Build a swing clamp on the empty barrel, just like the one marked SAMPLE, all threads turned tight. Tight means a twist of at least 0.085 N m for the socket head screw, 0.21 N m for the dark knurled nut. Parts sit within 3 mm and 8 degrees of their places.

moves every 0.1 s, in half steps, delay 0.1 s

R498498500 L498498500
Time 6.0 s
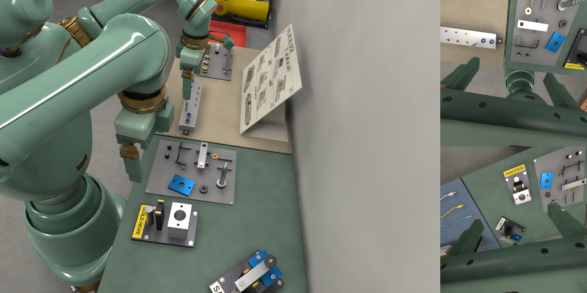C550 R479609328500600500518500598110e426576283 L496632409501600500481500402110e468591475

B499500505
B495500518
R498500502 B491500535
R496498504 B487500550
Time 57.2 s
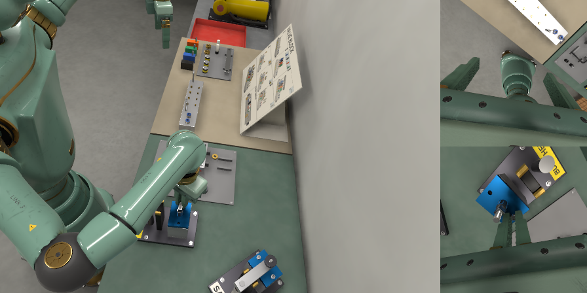C550 R496676338500600494417503556008e453628284 L467632466501600500533500406110e411593511

R500500500500500500500
hold
hold
hold
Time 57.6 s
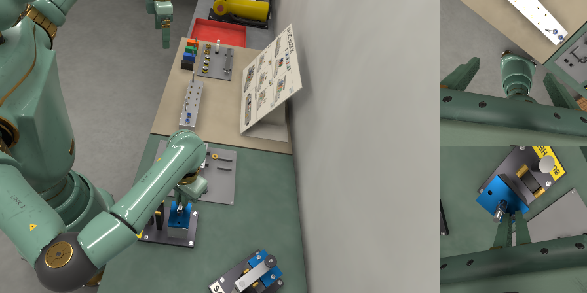C550 R496676338499600494417503556008e453628284 L467632466501600500533500406110e411593511

hold
R500500500500500500510
R500500500500500500509
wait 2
R498496501500480500500
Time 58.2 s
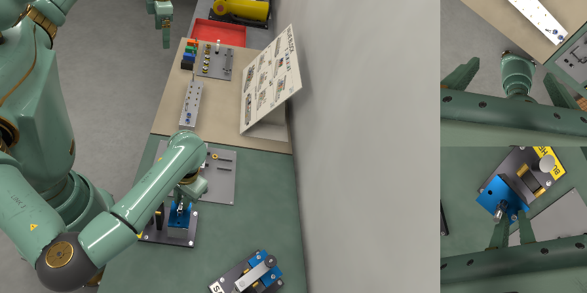C550 R496676338499600494417503556017e453628284 L467632467500600500533500406110e411593511

R498492506501438502500
R500492508500402506500
R500494508500388506500
R499496504502386507500
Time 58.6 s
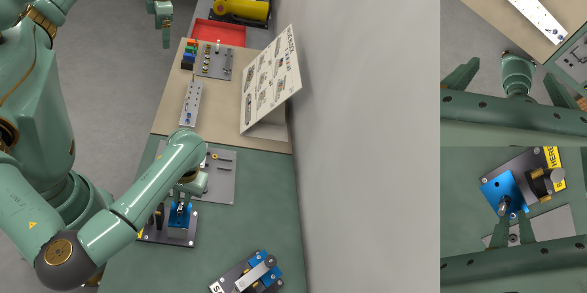C550 R496675339500600494402501520017e454626284 L467632466501600500533500406110e411593511

R498496501502386507500
R498498499500386506500
R500498500500386506500
R500498500500386506500
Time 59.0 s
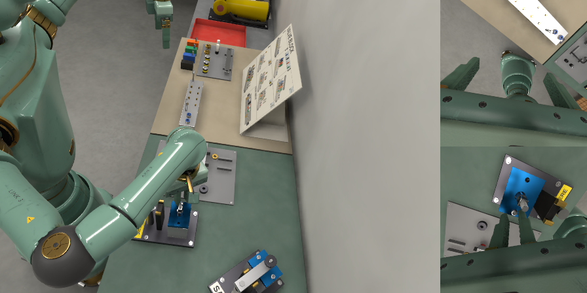C550 R496675340500600494420497440017e454622284 L467632466501600500533500406110e411593511

R498500499500386508500
R498500499500386506500
R500498500500386506500
R500498500500386506500
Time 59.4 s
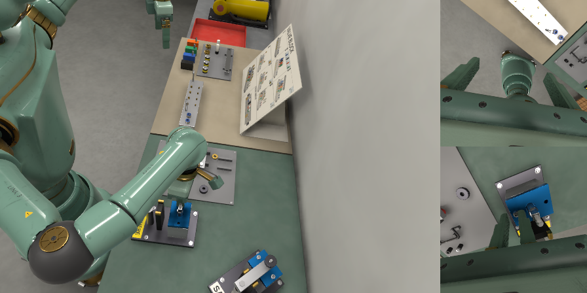C550 R496675340500600494501494400017e453618285 L467632467501600500533500406110e411593511

R500498500500386508500
R498500501502386509500
R498498501502386507500
R498500499502386507500
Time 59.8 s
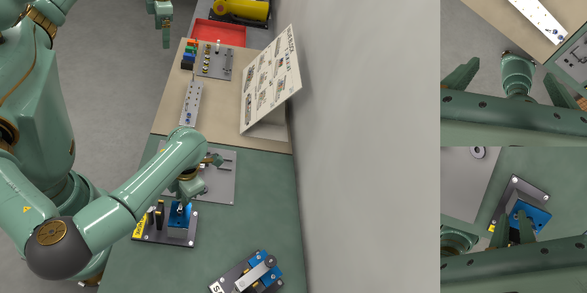C550 R496674340500600494568496427017e453616285 L467632467501600500533500406110e411593511

R499500496500386506500
R499504496500386506500
R498508493500386506500
R498508493500408506483
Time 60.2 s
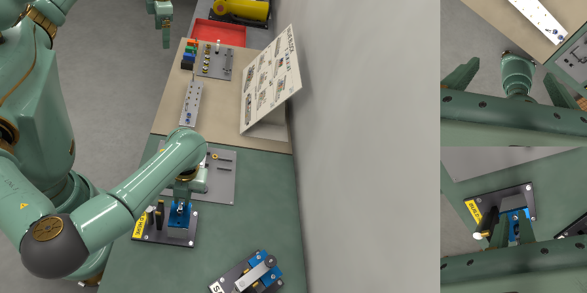C550 R496675339500600494600500501017e453613285 L467632467501600500533500406110e411593511

R499504496501450504500
hold
hold
R499500498498522499500
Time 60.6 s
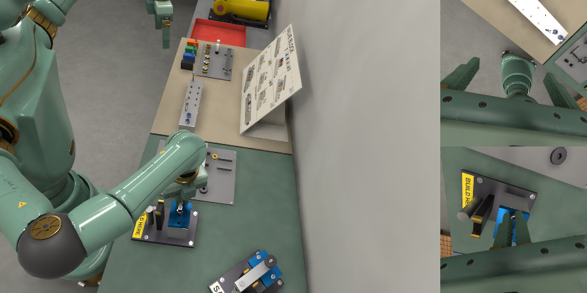C550 R496676339500600495590502543008e452613285 L467632467501600500533500406110e411593511

R499500498499566496500
R499500498500600494500e502506501
R499500498500614494500
R499500498498616493500
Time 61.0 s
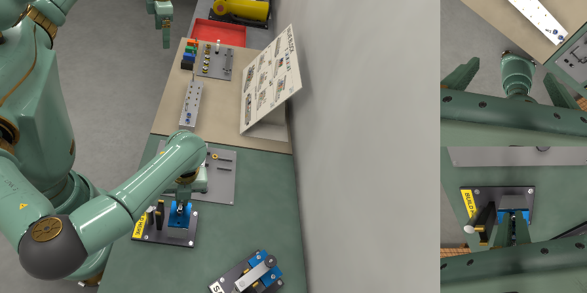C550 R496676339500600495600500504008e453614284 L467632467500600500533500406110e411593511

R497500497498616493500
R497500497498616491500
R497500497500616494500
R497500497500616494500
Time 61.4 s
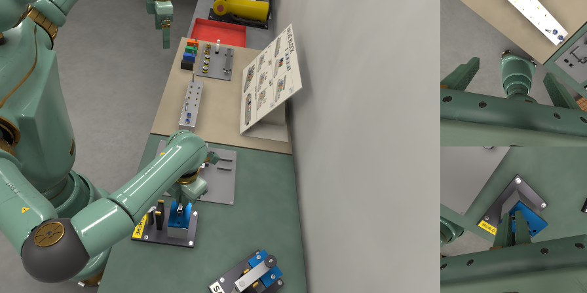C550 R497676339500600494570496428008e453616284 L467632467500600500533500406110e411593511

R496500499498616493500
R496500499498616493500
R496500499500616494500
R496500499500616494500
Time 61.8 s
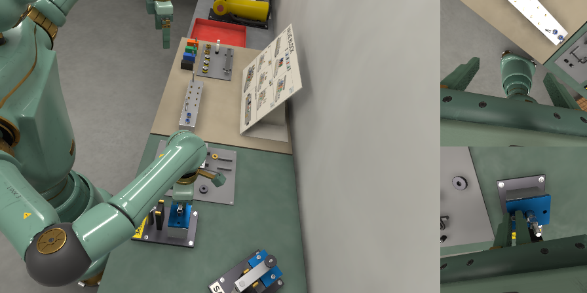C550 R497676338500600494493494400008e453620283 L467632466500600500533500406110e411593511

R496500499500616494500
R496500499500614494500
R496500501500614494500
R496500501500616494500e501510502
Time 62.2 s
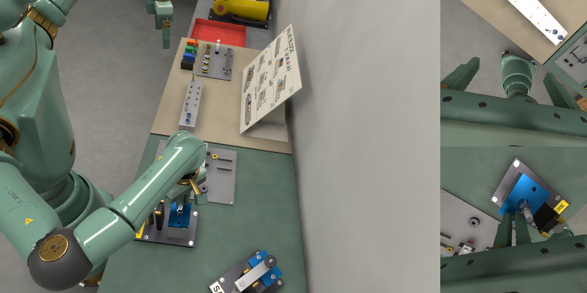C550 R497676338500600494421497439008e453624283 L467632466500600500533500406110e411593511

R498500501500616494500
R498500501500614494500
R498500501500614494500
R498500499500592494500
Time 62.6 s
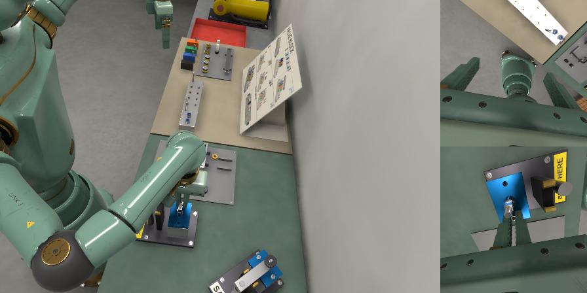C550 R496676338500600494402501518008e453626283 L467632466501600500533500406110e411593511

R498500499501548496500
R500500500500514500500
R500500500500502500500
hold
